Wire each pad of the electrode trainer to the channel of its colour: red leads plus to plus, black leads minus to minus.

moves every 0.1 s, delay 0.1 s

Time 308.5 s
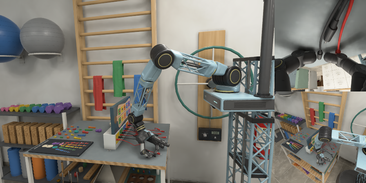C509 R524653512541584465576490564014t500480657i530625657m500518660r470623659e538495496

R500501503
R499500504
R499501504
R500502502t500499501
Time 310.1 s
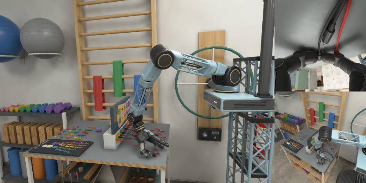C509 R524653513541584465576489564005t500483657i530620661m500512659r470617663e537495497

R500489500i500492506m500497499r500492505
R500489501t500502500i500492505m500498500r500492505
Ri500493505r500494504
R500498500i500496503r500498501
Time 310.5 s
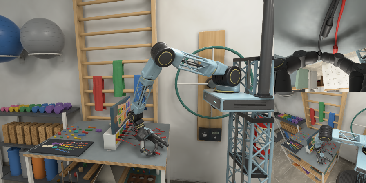C509 R524650513541584465576490564005t500484657i530610668m500512660r470608669e538492497

Ri500499501r500501500
Rt500502499i500501500m500497499r500502499
Ri500502499r500502499
R497498499500503500500t500504498i500501499m500493497
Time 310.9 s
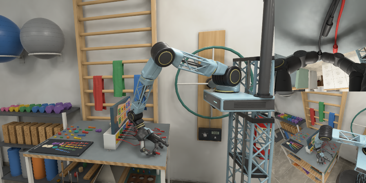C509 R524650513541584465576490564005t500484658i530610668m500512660r470610669e538492497

R492496499500508499500t500507496i500498501m500489494r500498501
R482491498501517498500t500508496i500495503m500487493r500495503
R473488497502525497500t500509495i500492505m500487492r500493504
R467484497502532496500i500492505m500486492r500492504
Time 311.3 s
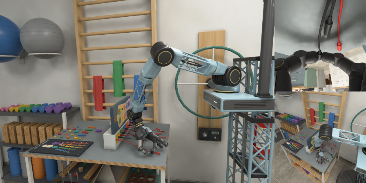C509 R517646512535584458587487547004t500484658i530606671m500511660r470606671e538490499

R468482500502535496500t500511494m500485491e500489512
R470480508501536496500i500497501m500484491r500496502e501486514
R474478514500536496500t500512493i500500499m500483490r500499500
R476477517499536495500m500482489r500501499
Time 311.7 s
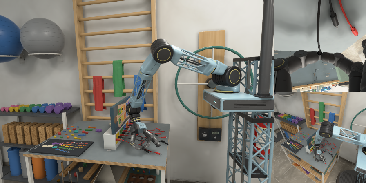C509 R506640513519584449598481506004t500484658i530600674m500512661r470600674e538486503

R477477518499536495500i500503499m500481488r500503499
R478477520499535496500t500513492i500502499
R480478523498535496500m500480487
R484478530497535496500
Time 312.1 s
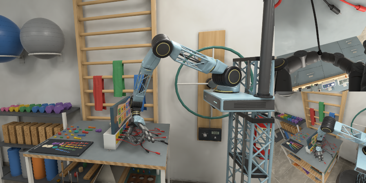C509 R496631520497582443587474459004t500484658i530603673m500512661r470603672e540478510

R489479537497534496500t500514491m500479486r500499500
R492480544497533497500i500499501m500478486
R493480546496533498500t500515490i500498501m500477485r500498501e506482522
R494481548496533498500
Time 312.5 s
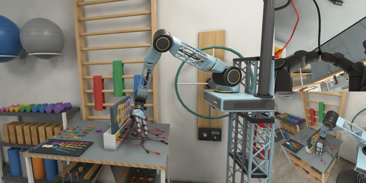C509 R491622536475581446557468425004t500484658i530602673m500512661r470602673e542470519

R495481547496532498500t500516490i500498501m500476484r500498501
R494481547496532498500
R493481547496532499500t500516489i500498501m500475483r500497501
R488485541497527500500t500517489i500497501m500474482r500497501
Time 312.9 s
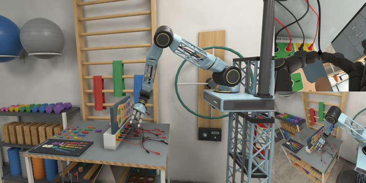C509 R488615555455579458517461409004t500485659i530600674m500512661r470600674e545463528

R484492532497521500500
R482497521498513500500t500518488i500497501m500473481r500498501e498503503
R485501512500507500500
R491501505t500518487i500498501r500498501
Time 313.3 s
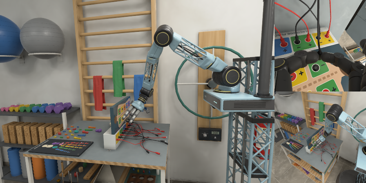C509 R482612568446578468492458410004t500485659i530596675m500512661r470597675e546461532

Rr500498501
Rt500514490i500496502m500478485r500496502
Rt500511493i500494503m500483490r500494503
Rt500509494i500496502m500486492r500496502
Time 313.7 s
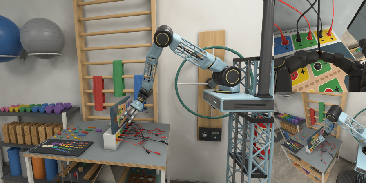C509 R481612568445578469492458409004t500485659i530593677m500512661r470593677e546461532

Ri500499501r500499500
Ri500502499r500502499
R496497502
R491493506
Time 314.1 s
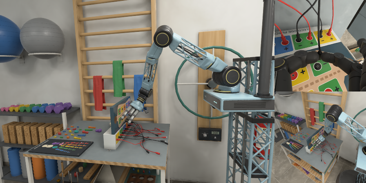C509 R481612568445578469492458409004t500485659i530592677m500512661r470592677e546461532

R489493507499500500500
R490496505
R491499502
R493501500
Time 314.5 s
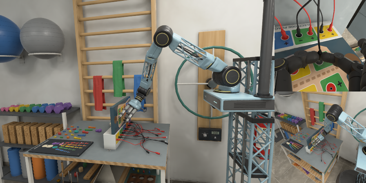C509 R476610571445578468492458410004t500485659i530593677m500512661r470593677e546461534

hold
hold
hold
R498500500501499500500
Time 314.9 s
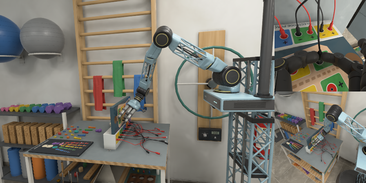C509 R475610571445577468492458410004t500485659i530593677m500512661r470593677e545462534

R495500500
R494500500
R496500500
R498500501
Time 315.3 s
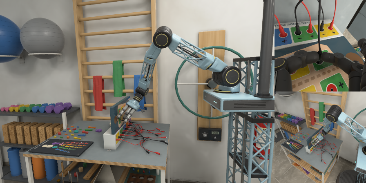C509 R473610571446578469493458409004t500485658i530593677m500512661r470593677e545462534

Rt500511493i500501500m500484490r500502499
Rt500512492m500481488
Rt500514491m500479486
Rt500515490m500476484
R498499500t500518487m500473480
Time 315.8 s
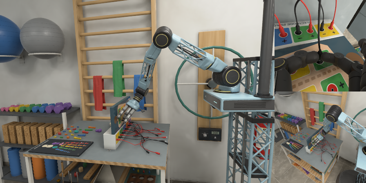C509 R473610571446578469493458409004t500485658i530594677m500512661r470595676e545463534

hold
R498499499
R498499498500498500500
R497498497500497501500
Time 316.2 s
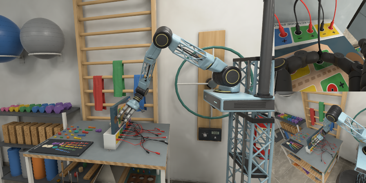C509 R473610571446578469493458409004t500485658i530594677m500512661r470595676e545463534

R497498497500497501500
R496498497500498501500
R495499498t500517489m500472479
R494499499500499501500
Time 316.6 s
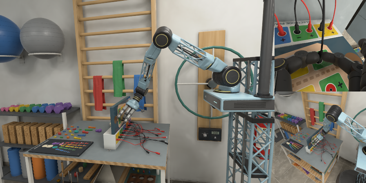C509 R473610570446578467496459409004t500486657i530594677m500513662r470595676e545463534

R494500499
R495500499t500516491m500471478
hold
hold
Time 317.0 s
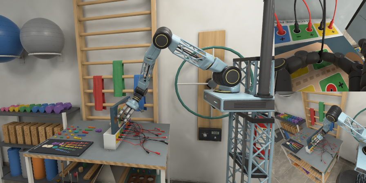C509 R472610570446578467496459409004t500486657i530594677m500513662r470595676e544463534

R496499498
hold
Rt500517490m500469475
R495499499t500517489m500467473
R494499499t500518489
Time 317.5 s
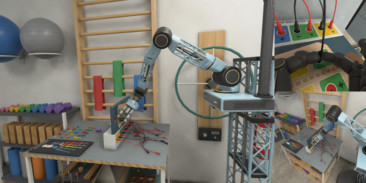C509 R472610570446578467496459409004t500486657i530594677m500513662r470595676e544463534

hold
R496499498t500514492m500473480
Rt500505498m500490495
Rt500499500m500500501
Rm500501500
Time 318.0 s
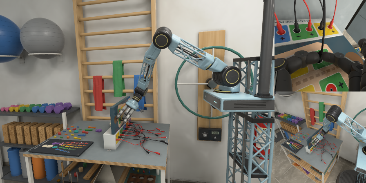C509 R471610570446577467496459409004t500486657i530594677m500513662r470595676e544463534

Rt500498500
Rm500502500
R499500499t500496500m500504500
Rt500494500i500510495m500506499r500507497
